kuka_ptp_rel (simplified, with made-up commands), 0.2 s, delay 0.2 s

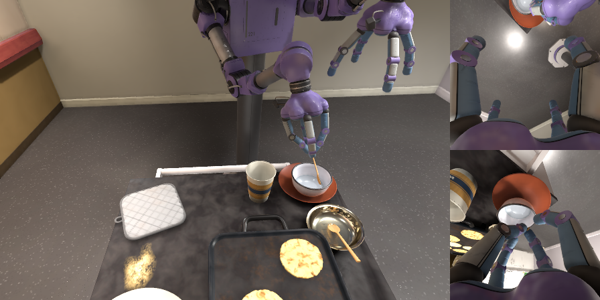R joints 45 -8 81 44 -128 -13, 770 -170 138, 39 9 -92, 41 87 26, 0, tips 0 -8 178, 38 0 179, 0 11 179, -37 0 179. L joints 91 -19 27 106 164 -166, 738 16 348, 0 0 -100, -37 -93 0, 195, tips 0 110 179, 110 0 179, 0 -110 179, -110 0 179. Camera 1292 -652 644, -74 28 -61, 36 93 -2

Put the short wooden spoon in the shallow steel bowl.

R: PTP_REL {A1 1.93, A2 1.17, A3 -2.42, A4 0.24, A5 0.59, A6 -8.94}
L: PTP_REL {A1 -0.01, A2 -0.01, A3 0.03, A4 -0.07, A5 0.06, A6 -0.05}
